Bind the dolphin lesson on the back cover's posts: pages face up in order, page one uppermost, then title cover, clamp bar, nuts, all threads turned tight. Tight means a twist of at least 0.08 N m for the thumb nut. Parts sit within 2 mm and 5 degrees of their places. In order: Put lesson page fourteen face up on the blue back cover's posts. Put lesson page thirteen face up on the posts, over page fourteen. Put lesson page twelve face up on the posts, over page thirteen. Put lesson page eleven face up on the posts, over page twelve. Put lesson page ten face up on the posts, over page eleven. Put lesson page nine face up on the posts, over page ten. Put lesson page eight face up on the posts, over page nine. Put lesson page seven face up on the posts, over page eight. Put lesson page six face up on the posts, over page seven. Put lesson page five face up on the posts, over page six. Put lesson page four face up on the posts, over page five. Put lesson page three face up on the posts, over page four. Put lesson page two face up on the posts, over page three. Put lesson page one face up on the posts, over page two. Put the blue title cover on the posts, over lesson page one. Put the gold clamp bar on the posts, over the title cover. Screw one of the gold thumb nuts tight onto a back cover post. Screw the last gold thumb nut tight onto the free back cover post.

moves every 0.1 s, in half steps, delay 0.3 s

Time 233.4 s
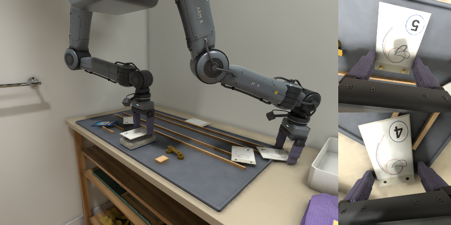C515 R607587421491599509508491599094e527505403 L472577451500600500431500572079e393504492

L500512500
L500524500
L500520500
L498510499
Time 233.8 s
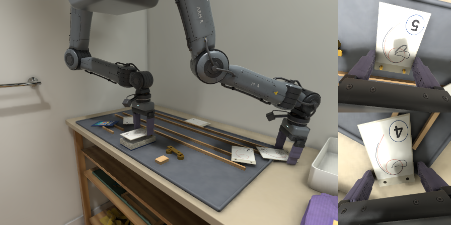C515 R607587421491599510508491599094e527505403 L472579451500600500431500572079e393504492

hold
hold
R498502499500500500477 L500500500500500500510
L500500500500500500508
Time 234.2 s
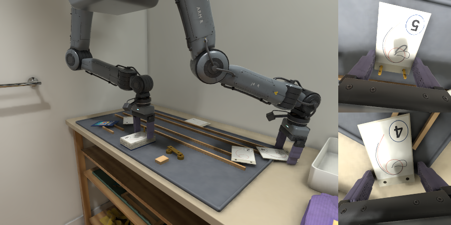C515 R607587421491599510508491599094e527505403 L472581451500600500431500572079e394505493

hold
hold
hold
hold
hold
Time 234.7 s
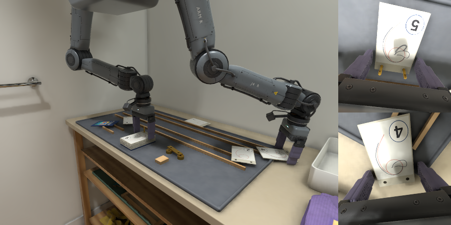C515 R607587421491599510508491599092e527505403 L472581451500600500430500572089e394505493

hold
R498502499
hold
hold
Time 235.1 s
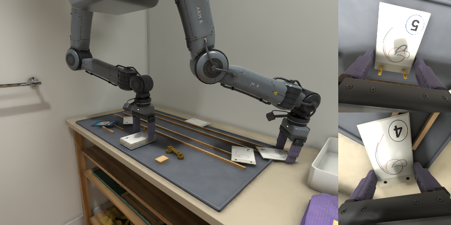C515 R607587421491599510508491599079e527505403 L472581451500600500431500572087e394505493

R500486500496500499500 L498484499
R498466499493500495500 L497468503500498500500
R491442505490498492500 L492454520500490500500
R475430514487494489500 L483448543500480500507
R445446532491486490500 L472464566499470502500
R418470545495482496500 L465486585499460502500
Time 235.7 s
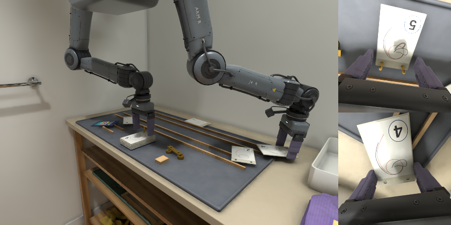C515 R606578422497600504506496600079e522506401 L471573454500600500427500568087e391504492

R406488547498480499500 L464496593500456500500
R405496545500480500500 L465500596503456499500
R403500539500480500500 L465502596502456501500
R402502537500480500500 L465504596502456501500
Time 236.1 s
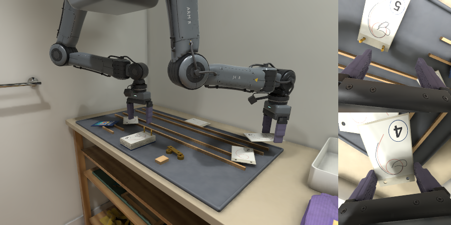C515 R591571430500600500494500600079e508509394 L464570471500600499412500547094e376498485

R401502532500482500500 L465508594500456500500
R400500530501482503500 L464510598503456499500
R400500525501482503500 L464510593502458501500
R398502525500482500500 L468510588502460501500
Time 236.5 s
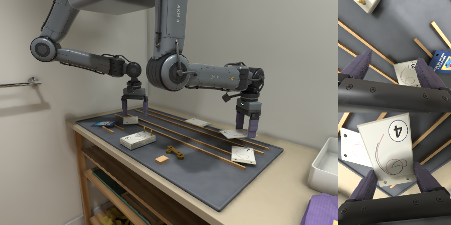C515 R568571438501600500479500598079e495508385 L455570492500600499401500515094e372495464

R400500521500482500500 L477506564500468500500
R399500516499484502500 L486504542500480500500
R397500516499484502500 L494502521
R396502513502484501500 L500500506502498501500
